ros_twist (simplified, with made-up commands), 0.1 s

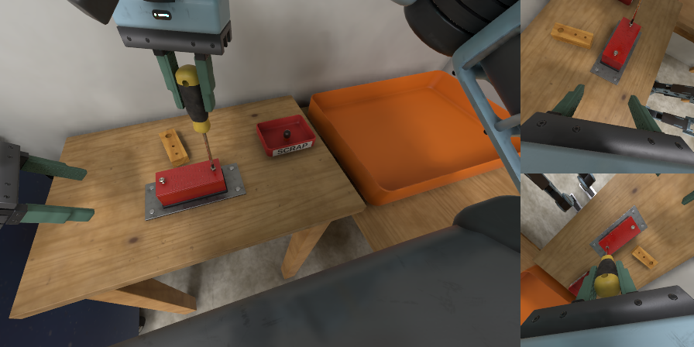R 476 -10 218, -3 3 -100, 43 90 2, 31. L 450 205 108, 15 -55 -82, -96 -26 0, 80. Base. Camera 198 -22 399, 56 -17 -81, -30 -96 0

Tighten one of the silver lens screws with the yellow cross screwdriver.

right_twist: {linear: {x: 0.005, y: -0.004, z: -0.001}, angular: {x: -0.02, y: 0.02, z: -1.98}}
right_gripper: {position: 0.000}
left_twist: {linear: {x: 0.000, y: 0.000, z: 0.000}, angular: {x: 0.00, y: 0.00, z: 0.00}}
left_gripper: {position: 0.080}
cmd_vel: {linear: {x: 0.000, y: 0.000}, angular: {z: 0.00}}
